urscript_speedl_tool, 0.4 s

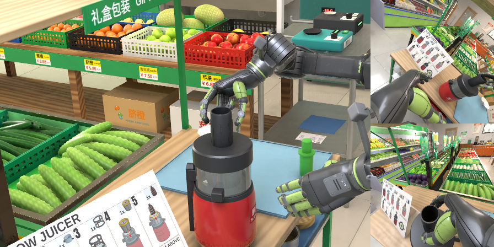R 55 563 1313, -25 77 -59, -92 0 40, 67, tips 15 6 124, 24 88 125, 6 88 125, -10 41 62, -21 39 56. L 203 558 991, -8 45 89, 91 -32 24, 96, tips 15 12 123, 21 -106 124, 4 -106 125, -13 -107 122, -28 -104 102. Base. Camera 905, -2 40 92, 100 6 0

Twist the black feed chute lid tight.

speedl(in_tool([0.001, 0.006, 0.000, 0.97, 0.02, -1.12]), a=5) # right
rq_move(87) # right
set_thumb([0.000, 0.000, 0.000]) # right
set_index([0.000, 0.000, 0.000]) # right
set_middle([0.000, 0.000, 0.000]) # right
set_ring([0.000, 0.000, 0.007]) # right
set_little([-0.001, -0.001, 0.003]) # right
speedl(in_tool([0.001, 0.001, 0.002, 0.00, 0.00, 0.00]), a=5) # left
rq_move(0) # left
set_thumb([0.000, 0.000, 0.000]) # left
set_index([0.000, 0.000, 0.000]) # left
set_middle([0.000, 0.000, 0.000]) # left
set_ring([0.000, 0.000, 0.000]) # left
set_little([0.000, 0.000, 0.000]) # left
set_base([0.000, 0.000, 0.000])
